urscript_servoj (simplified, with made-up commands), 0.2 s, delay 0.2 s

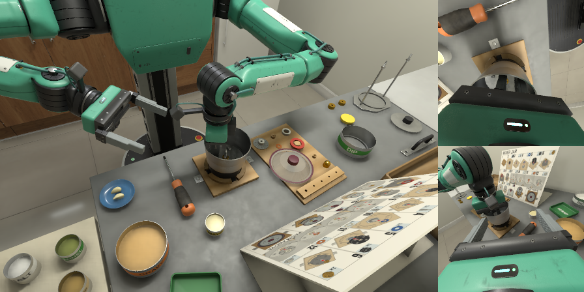R joints 121 72 -132 138 -2 -13 -88, 510 -167 182, 63 73 -26, 76 -65 0, 110. L joints 80 15 -78 98 81 -100 143, 536 -19 62, 0 1 -100, -88 47 0, 16. Torso joints 556. Base. Camera 906 -230 550, -58 35 -74, 46 89 6
right: servoj([2.1146, 1.2610, -2.3102, 2.4093, -0.0356, -0.2303, -1.5344])
right: rq_move(0)
left: servoj([1.3919, 0.2687, -1.3678, 1.7131, 1.4132, -1.7532, 2.4913])
left: rq_move(217)
set_torso([0.556])
set_base([0.000, 0.000, 0.0000])

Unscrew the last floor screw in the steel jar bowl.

left: servoj([1.4023, 0.2695, -1.3554, 1.7128, 1.4259, -1.7640, 2.4895])
left: rq_move(202)
set_base([0.000, 0.000, 0.0004])
